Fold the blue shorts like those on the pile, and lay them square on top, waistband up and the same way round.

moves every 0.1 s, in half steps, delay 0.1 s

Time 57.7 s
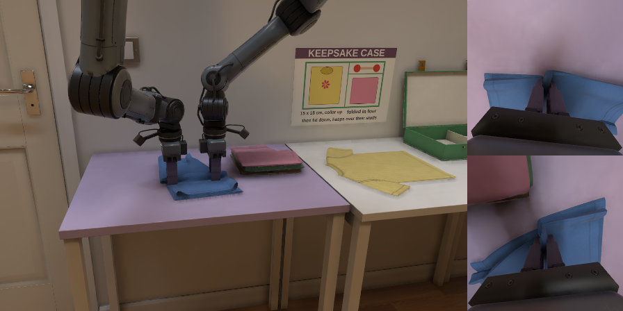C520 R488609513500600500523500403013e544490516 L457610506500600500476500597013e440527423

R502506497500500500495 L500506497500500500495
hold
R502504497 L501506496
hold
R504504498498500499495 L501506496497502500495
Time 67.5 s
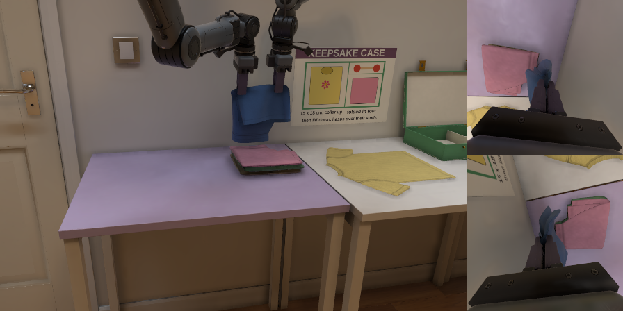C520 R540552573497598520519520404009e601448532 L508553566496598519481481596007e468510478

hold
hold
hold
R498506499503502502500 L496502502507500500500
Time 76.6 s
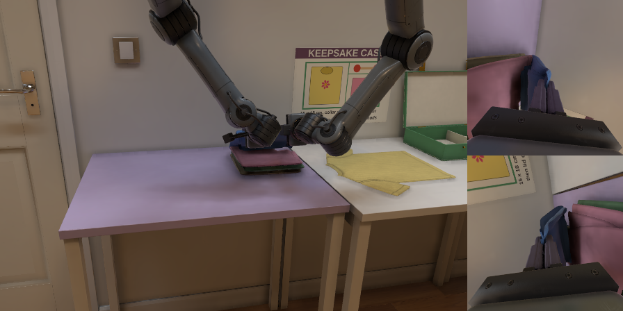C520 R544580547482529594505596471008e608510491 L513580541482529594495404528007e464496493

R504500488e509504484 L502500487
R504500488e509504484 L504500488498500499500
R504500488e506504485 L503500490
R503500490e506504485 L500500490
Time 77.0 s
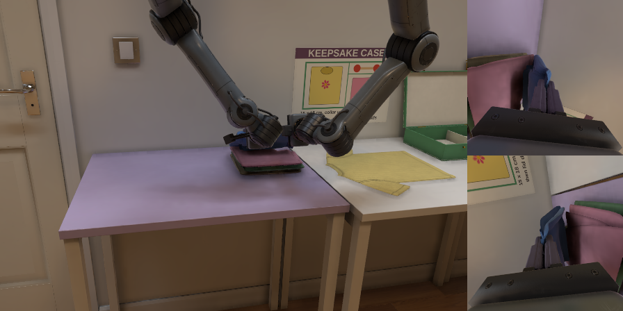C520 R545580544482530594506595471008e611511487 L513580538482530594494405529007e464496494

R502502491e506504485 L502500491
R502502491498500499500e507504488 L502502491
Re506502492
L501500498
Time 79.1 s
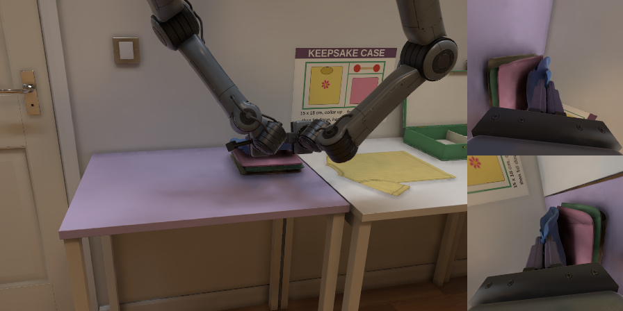C520 R547584536482532593506595468008e614514474 L515584530482533593494406532007e466499491

R501510496e499504484 L501510496
R500506497e499506487 L500508497498500499500
R501504498
hold
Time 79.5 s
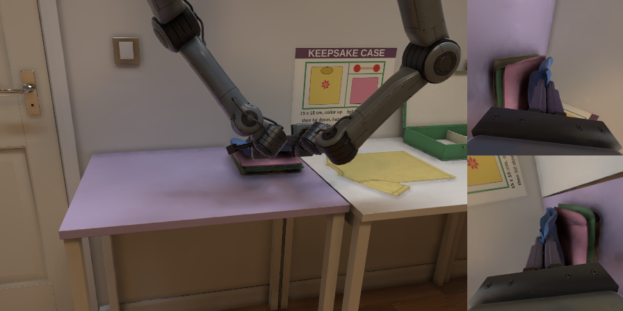C520 R547586536482533593506594468008e614515471 L515586529482534592494406533007e467500490

L500500500
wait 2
R501502498 L500502497
R501506496498502499500e498504486 L501506496502500501500
R500508493e497506480 L501510496
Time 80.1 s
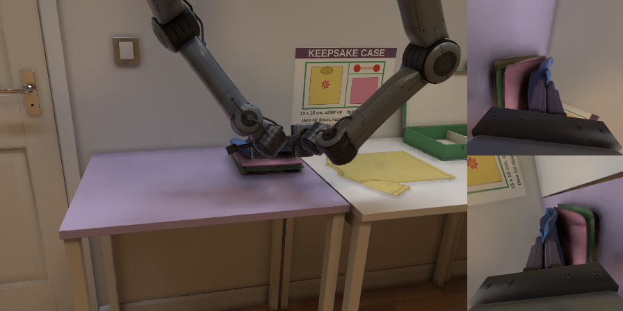C520 R547586536482533593506594468008e614515471 L515586529482534592493406533007e466500490

R500510493e497504483 L500510493
R501510496e497504488 L500510493
R500512493 L500512493
R502512491 L500514493498500499500
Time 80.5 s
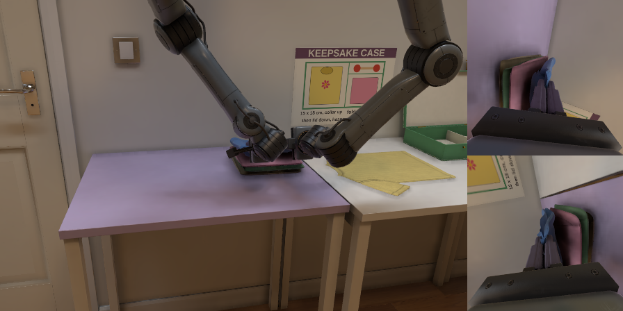C520 R547588534483534593506594467008e613517467 L515589528482533593494406532007e468501488

R502514494 L502512494
R502514494497500500500 L501512496
R500514493 L500514493497500500500
R502514494 L502514494
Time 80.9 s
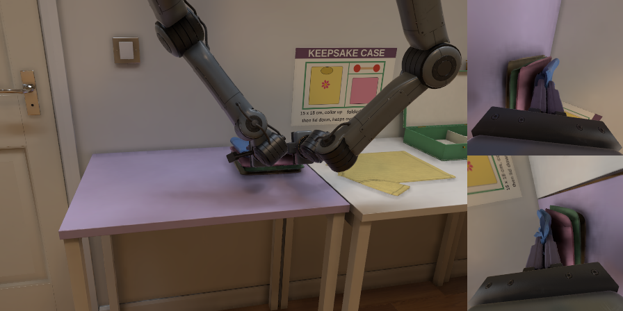C520 R547592533483534592506594466008e612518466 L516592527482534592493406533007e469503486

R501514496 L501514496
R501512496498500499500 L501512496
R502510494 L501512496497500500500e512502494
R501510496497500500500 L500510497e511500496
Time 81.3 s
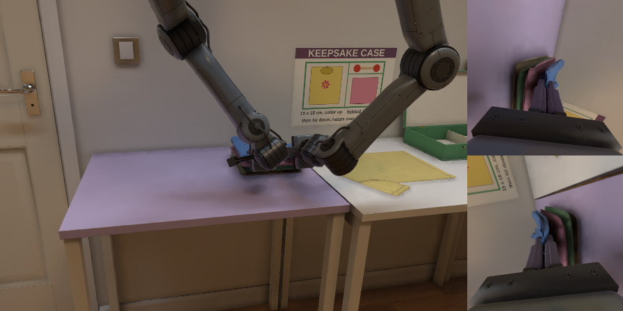C520 R547594532483535592507594465008e611518465 L516595526482535592494406534007e471504485

R501508498 L500508497e508502496
R500504500
hold
hold
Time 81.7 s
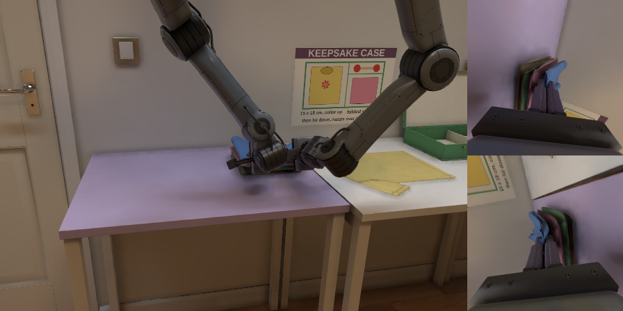C520 R548596531483536592506593464008e611519465 L516596525482536592494407535007e473504484

R500502497 L500500500498498499500
R498502496 L500500497
R498502493 L498502496
R498504493498500499510 L498502496500500500507
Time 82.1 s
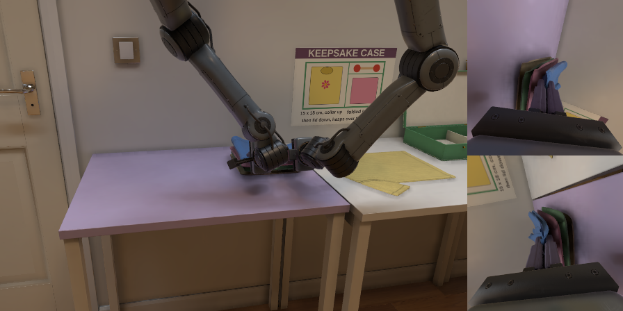C520 R547596531483536592507593465008e610519464 L516596525482537591493407536007e472504484

R498502493498500499506 L498500496
L500498497
hold
hold
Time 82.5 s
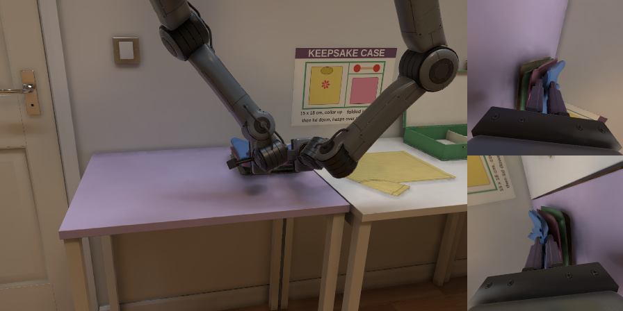C520 R547596530483536592507593465015e610519464 L516596524482536591493407536014e472504484

hold
hold
hold
R500502500500498500508 L500502497498500499508
R500500500 L500498500
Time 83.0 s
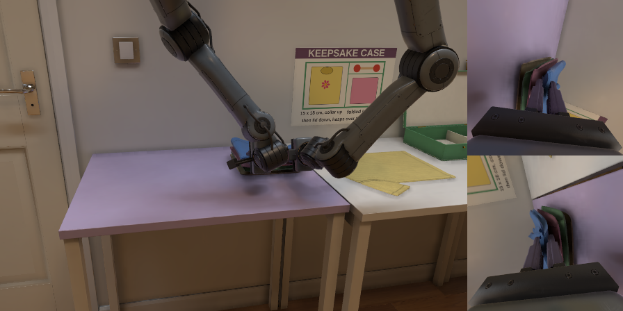C520 R547596530483536592507593465014e610519464 L516596524482536591493407536013e472504484

R500496503498500499516 L500496500500500500517
R500494503 L499492502
R500492503500500500521 L500498500498502499512
R500498500 L498498499
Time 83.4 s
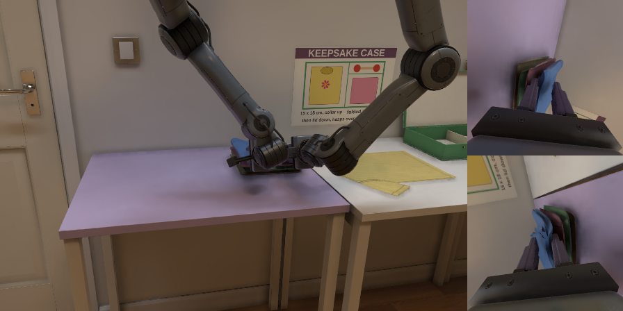C520 R547594531483536592507593465034e611518464 L516594525482535592493407535035e471504485

R501500498498500499504 L500500497497500500503
R501498498 L500498497
R502498494 L499498494498500499500
R503500490 L500498490
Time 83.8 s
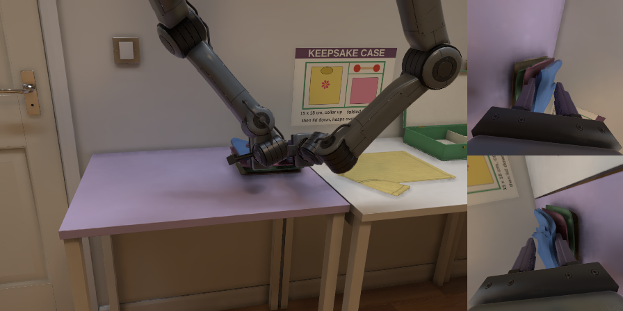C520 R547593531483536592507593465040e612518465 L516593525482536592493407535039e470503486

R503502485 L502500487
R504502481 L504500481
R505502474 L506500475
R504502471 L505500474
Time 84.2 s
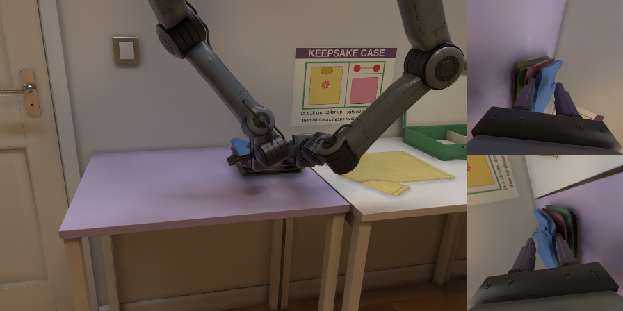C520 R548593528483536592507593465040e613518464 L516593522482537591493407536039e470503486

R504502471496500499500 L503500475497500500500
R505500469494500498500e511494481 L505500474496500499500
R506498472494500498500e515492479 L507496473494500498500
R503490475491500498500e522488487 L506490475491500498500
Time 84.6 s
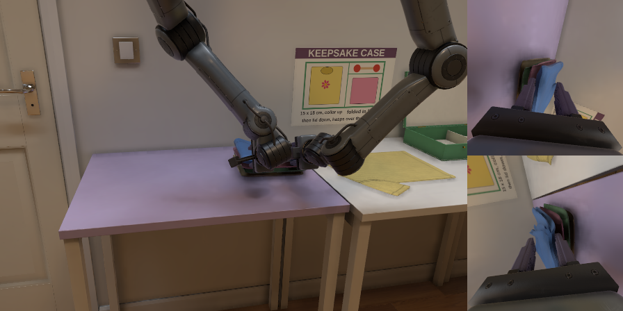C520 R549593522483539591507592462040e614517460 L517592516483539591492408538039e470504485

R503480482488500499500 L503482480488500499500
R505474484484500498500 L501474486485500497500
R502470487481500496500 L502468487482500497500
R502462491479500495500 L502462491480500497500
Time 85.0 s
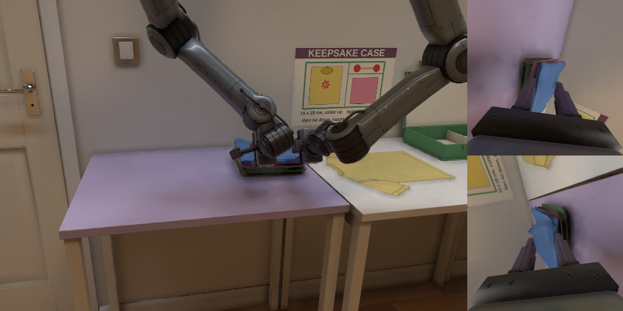C520 R550588517484548586509588453040e620514459 L518588512484548586490412547039e464503487

R501458496478500496500 L502460494478500496500
R500460497480500497500 L501460498478500496500
R500462500480500497500 L500462500481500496500
R500468500482500497500 L498470499485500497500
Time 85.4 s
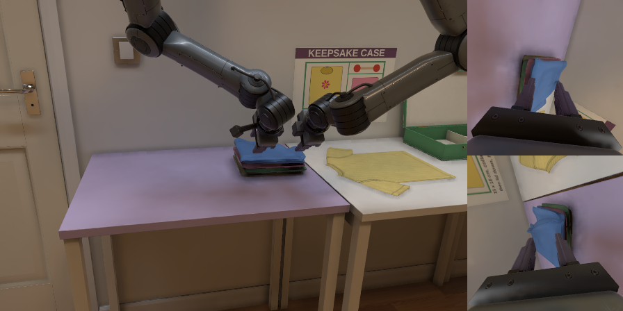C520 R550579516486562577512578439040e627508462 L518579511485563577488422561039e451503488

R500476500487500498500 L500478500487500498500
R500488500 L500488500
hold
R500500500500500500500
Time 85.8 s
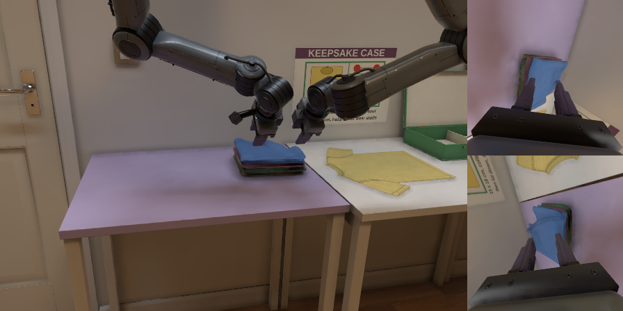C520 R550575516487568572513573433040e631505464 L518575510486569571487427567039e444505486

hold
R499500502 L500500500500500500540
R497498508498504503500 L496498499498500499540
R495496514494510505500 L491496496498500499540
R493494517492512507500 L486494495497500500540
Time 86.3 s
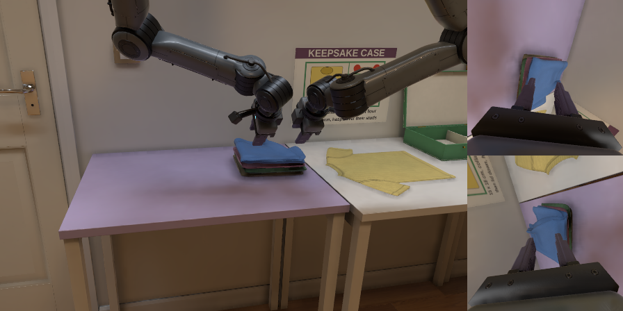C520 R550575518487569571510572432040e631505464 L518574510487569571487428568039e443505486

R493494517492512507500 L488492493496500499540
R491494518490512507500e494500518 L486492492496500499540
R490494520488514509500 L484490491496500499530
R491494523490514510500 L482490491496498499500
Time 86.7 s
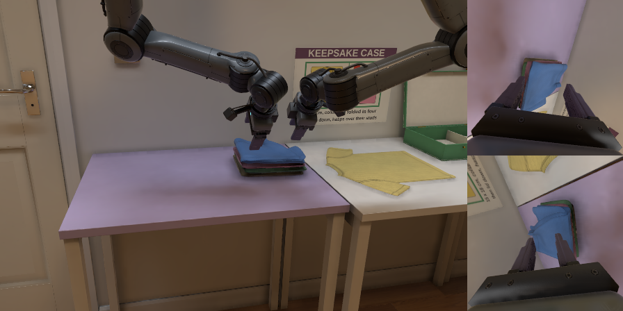C520 R547573522490574566498567425040e629506467 L514572508487571569486430570079e438505484

R490496520488514509500 L480490490496498499500
R489496522488516509500 L482488491496500499500
R485496524487518511500 L482488491496500499500
R485498524487518511500 L480490490496500499500
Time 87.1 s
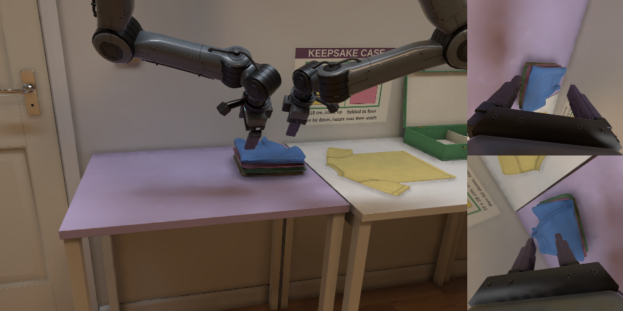C520 R545572526492578562486560422040e628506469 L511570507487574566485432572094e433506482

R485498524487518510500 L480490490496500499500
R485498524486518512500 L480490490496500499500
R484498525486518512500 L480490490496500499500
R484500525486520512500 L483490490496500499500
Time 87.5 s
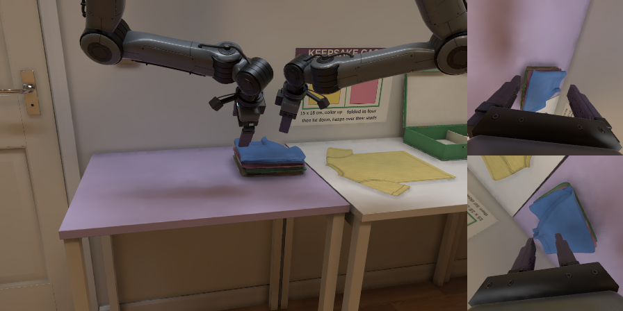C520 R542572532494584554469550419040e625509467 L506568504488576564485435575094e427507478

R482500524485520514508 L483490493496498499500
R482500524485520514500 L483492493496498499500
R484502525486522512514 L486492492496500499500
R483500527486522512500 L486492495
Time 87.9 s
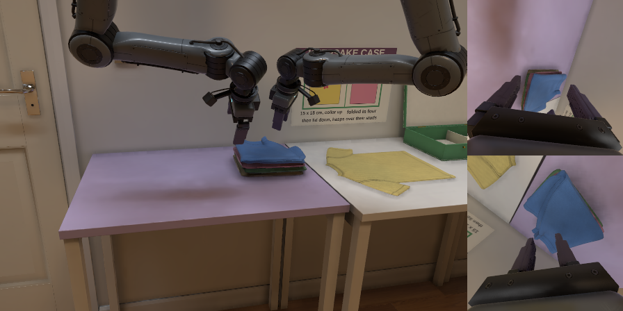C520 R538572537493589545452537420042e612519454 L502566502488579561484438577094e422508474

R481500526484522511513 L491492496498500499500
R482502524486522509500
R481504526486524505500 L498500499
R482504524488526503500
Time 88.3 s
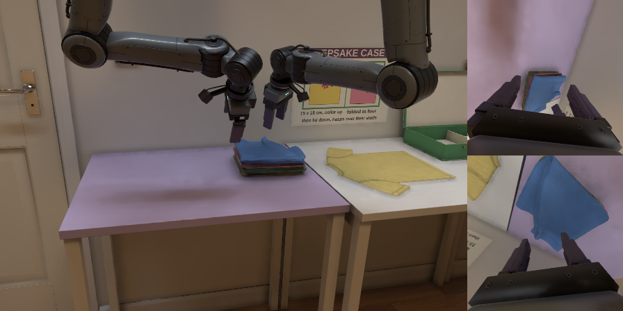C520 R534573543493593536436524427062e593526450 L501565501488579560484439578094e419508472

R481504526489526502500
R481510523486524502500
R481512523488524503500
R480512520489526502500
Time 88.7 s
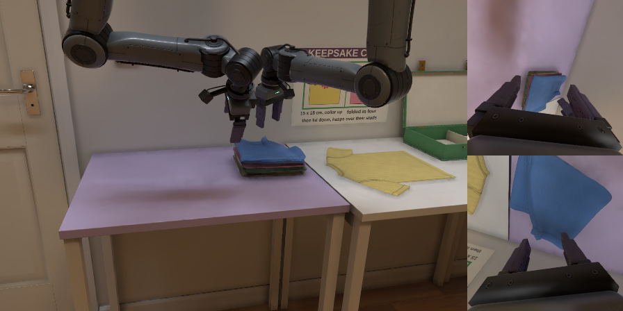C520 R529574548498596527423515438062e584527458 L501565501488579560484439578094e419508472

R483512520489524502500
R483514520488524503500
R481516519488522503500
R481516519489522502500
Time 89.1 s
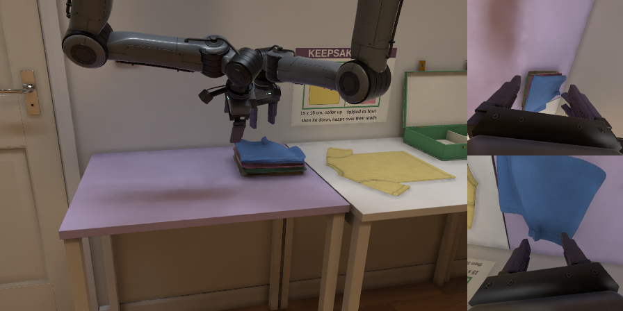C520 R525577552500598518412509453062e575527466 L501565501488579560484439578094e419508472

R483516517490522503500
R484516515490520503500
R484516515492518501500
R484514515492518501500
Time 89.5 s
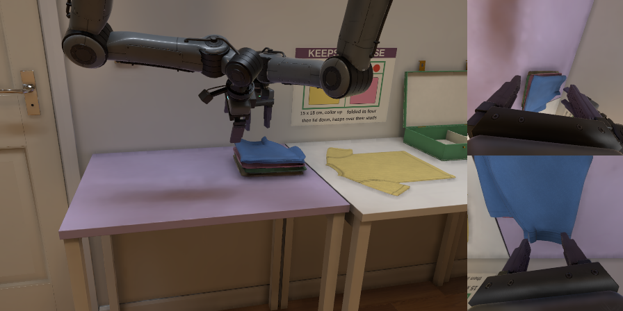C520 R521581556501599510406504467062e567526472 L501565501488579560484439578094e419508472

R483514513492518501500
R486514512492516501500
R486514512493514502500
R487514510493514502500
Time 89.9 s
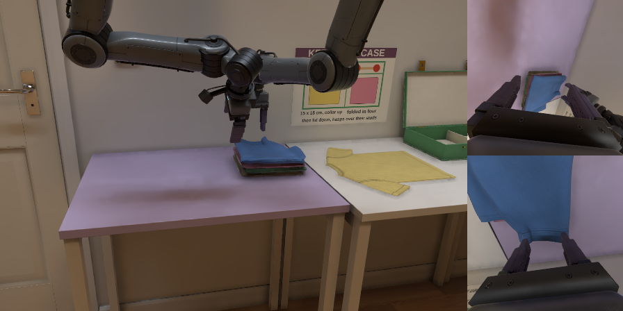C520 R518584559501600504402501479062e560523477 L501565501488579560484439578094e419508472

R490512507494512501500
R494506505497506500500
hold
hold
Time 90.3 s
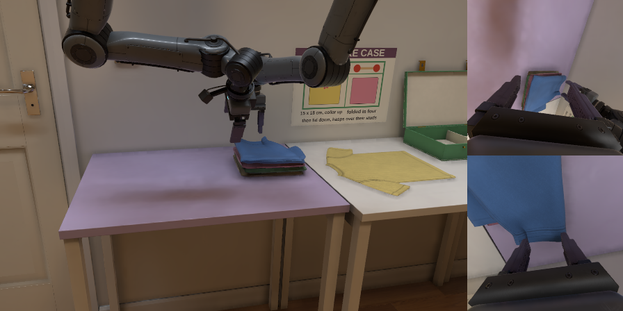C520 R516586561500600500401500486062e556521481 L501565501488579560484439578094e419508472

hold
R500506500
R500514500
R500520500
R500522500500500500504
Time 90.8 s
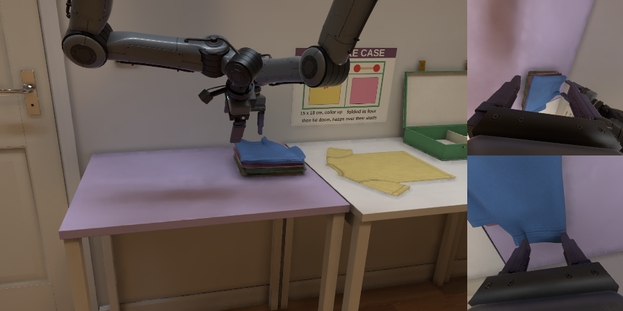C520 R516588561500600500401500486062e556521481 L501565501488579560484439578094e419508472

R500518500
R502516501500500500510
R502512501
R504510501500500500507
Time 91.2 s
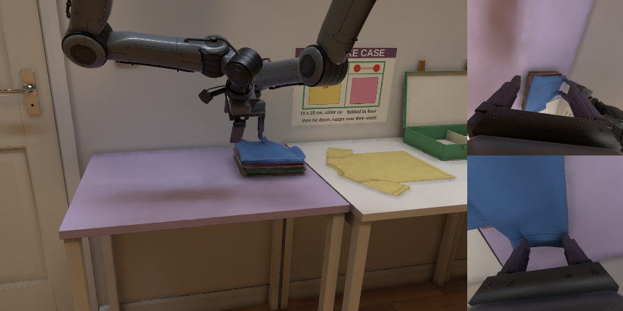C520 R516592561500600500401500486071e555521481 L501565501488579560484439578094e419508472

R506508499
R507506500500500500506
R506506502
R506508502500500500503
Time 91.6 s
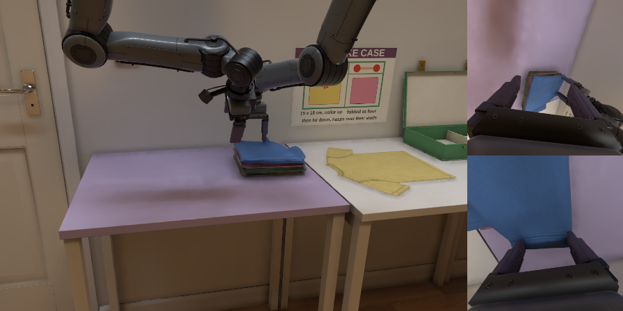C520 R517594561500600500401500486084e555521481 L501565501488579560484439578094e419508472

R506506502
R507506500
R506508499
R503508500
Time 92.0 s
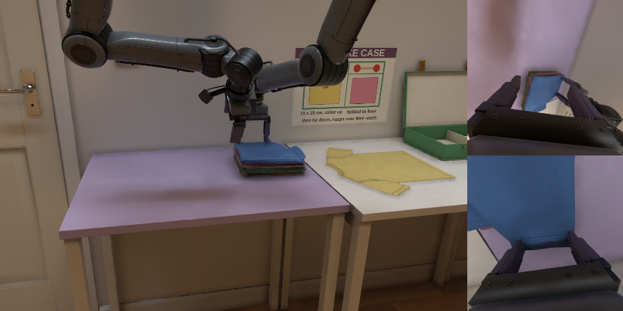C520 R519595561500600500401500486087e555521481 L501565501488579560484439578094e419508472

hold
hold
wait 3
R500502500
R500504500
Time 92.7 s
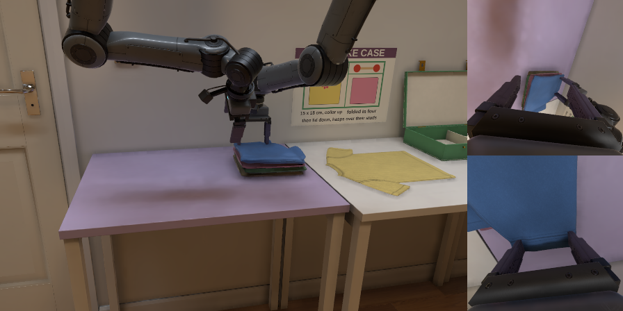C520 R519596561500600500401500486087e555521481 L501565501488579560484439578094e419508472

hold
hold
R501502498
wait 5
R500504500
hold
hold
hold
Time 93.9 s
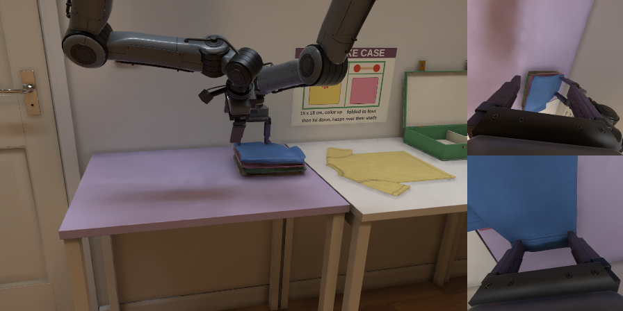C520 R519597561500600500401500486087e555521481 L501565502488579560484439578094e419508472

R501486498
R500472497
R501466498
R500464500
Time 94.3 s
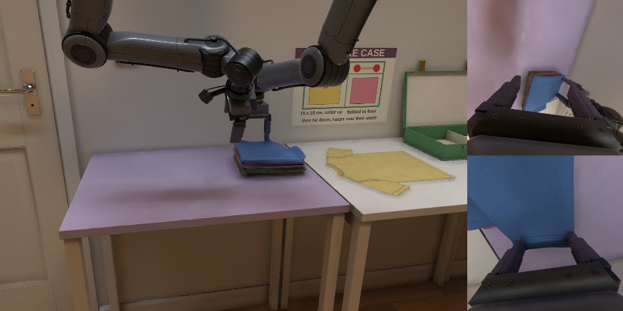C520 R519593561500600500401500486087e556521480 L501565501488579560484439578094e419508472

R502462501
R503462500503500500500
R508460496507500500500
R517460490509500502500
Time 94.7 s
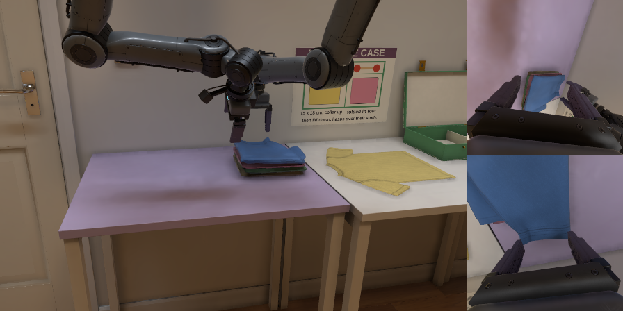C520 R519584561500600502401500486087e558522480 L501565502488579560484439578094e419508472

R529460484510500503500
R534462481510500503500
R525478486
hold
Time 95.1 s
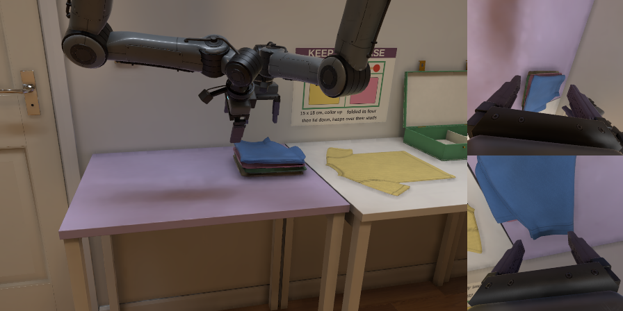C520 R525576557498600510401499486087e566525472 L501565501488579560484439578094e419508472

R499500502
hold
hold
R505496496503500500507
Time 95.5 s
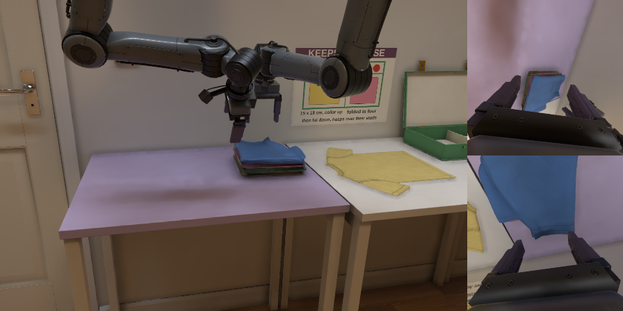C520 R526575557498600509401499486087e567526472 L501565501488579560484439578094e419508472

R523486485507500500500e521508465
R539480474512502501500e530512445
R548480468513502502500e535512439
R545484469512500504500
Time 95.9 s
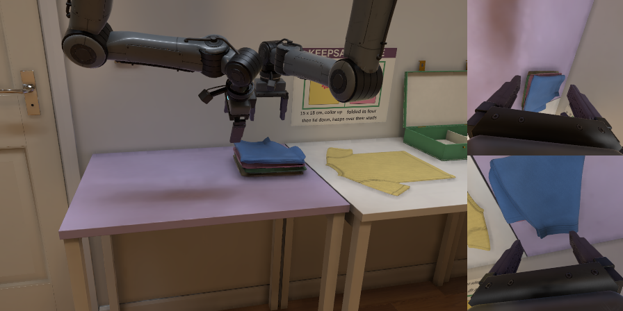C520 R532572554498599516401500487094e571527466 L501565502488579560484439578094e419508472

R541486471510500503500
R544488470512500501500
R544490468513500502500
R543490465513500502500
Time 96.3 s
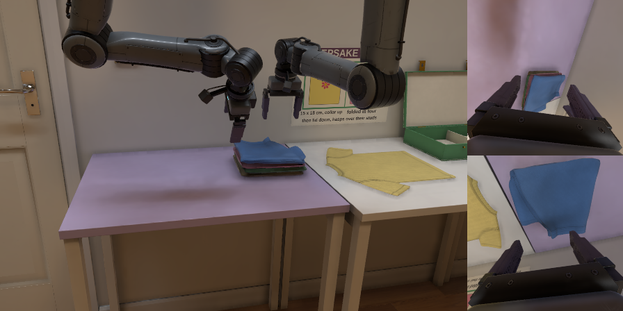C520 R541569547496597525401499486094e578528453 L501565502488579560484439578094e419508472

R543492465512500501500
R543492465512500501500
R542492464510500503500
R543492462510500503500
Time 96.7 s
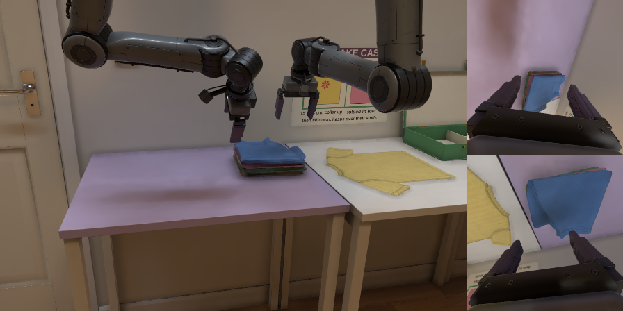C520 R551567539494594534401499486094e584526438 L501565502488579560484439578094e419508472

R542494464512500501500
R542496464512500501500
R539496464510500503500
R536496465509500502500e462474437
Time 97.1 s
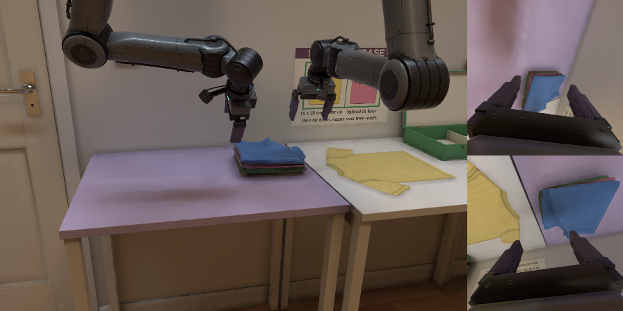C520 R560566531492591541401498486094e583522422 L501565501488579560484439578094e419508472

R535496466509500502500e465474447
R537496467509500502500e464476454
R534500468509500502500e470478460
R530500470507500500500e488480466
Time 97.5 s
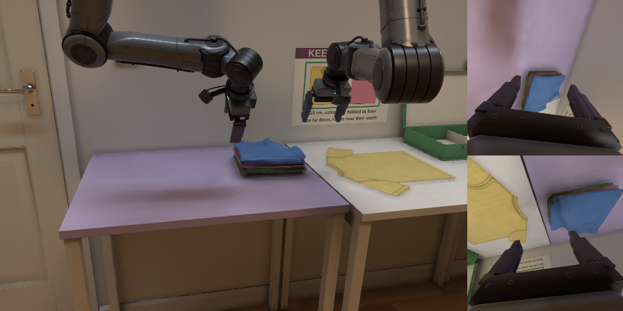C520 R568565524491588547401498486094e574517410 L501565501488579560484439578094e419508472

R529498471504500501500e518480469
R522498477504500501500e537480473
R514500488e526488485
R502500497502500501500
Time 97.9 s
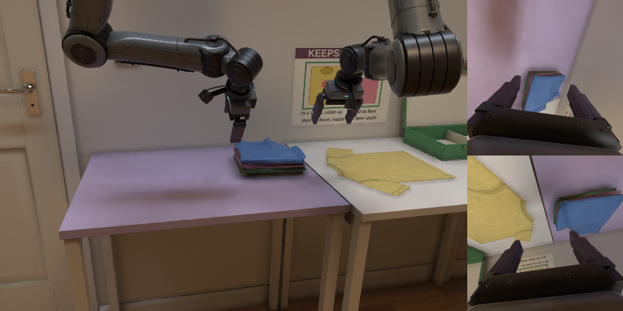C520 R574565518491586551401498485094e576512403 L501565501488579560484439578094e419508472

hold
hold
hold
hold
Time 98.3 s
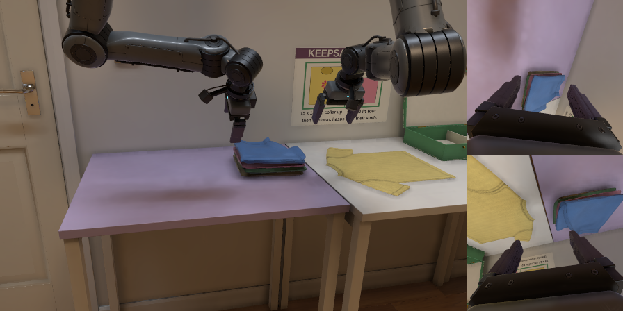C520 R574564518490585551401497485094e577512402 L501565501488579560484439578094e419508472

hold
hold
hold
hold
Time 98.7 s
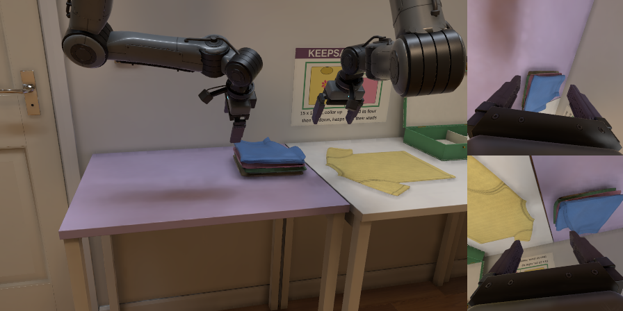C520 R574564518490585551401497485094e577512402 L501565501488579560484439578094e419508472

hold
hold
hold
hold
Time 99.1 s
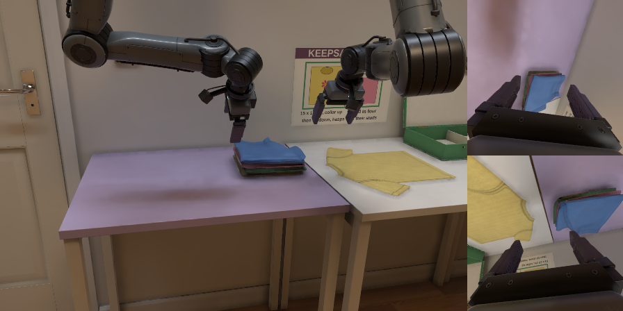C520 R574564518490585551401497485094e577512402 L501565501488579560484439578094e419508472

done
